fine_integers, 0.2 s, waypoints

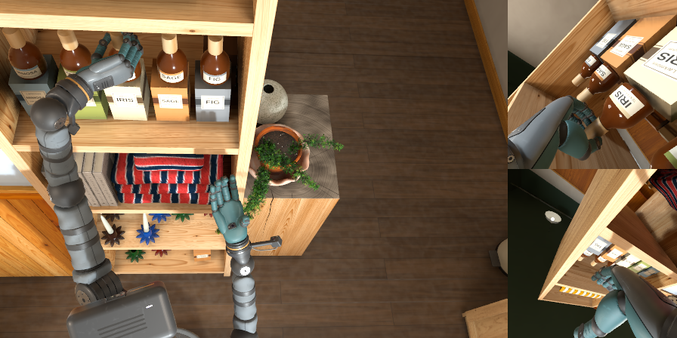R 419 69 1483, 0 0 100, 42 91 0, 90, tips 15 -6 124, 21 99 125, 4 99 125, -12 100 122, -28 99 105. L 425 442 1701, 71 70 4, -70 71 6, 26, tips 15 -28 124, 21 -70 125, 4 -69 126, -12 -64 122, -28 -65 109. Camera 92 -175 2478, 37 24 -90, 69 -72 9
41922,6859,148305,15,-9,-4374,8977,1475,-567,12404,2143,9875,12539,390,9945,12508,-1238,9973,12174,-2821,9928,10483,42511,44239,170126,-5520,14658,6645,2606,1455,-2815,12401,2104,-6954,12524,444,-6887,12556,-1226,-6372,12168,-2776,-6526,10926

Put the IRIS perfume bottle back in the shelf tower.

41910,6849,148310,15,-10,-4373,8962,1482,-565,12407,2136,9869,12542,396,9887,12502,-1233,9994,12170,-2823,9934,10480,42476,44129,169560,-5496,14697,6659,1130,1587,-5203,11600,2015,-5506,12110,459,-6095,12307,-1222,-6358,12164,-2769,-6518,10926
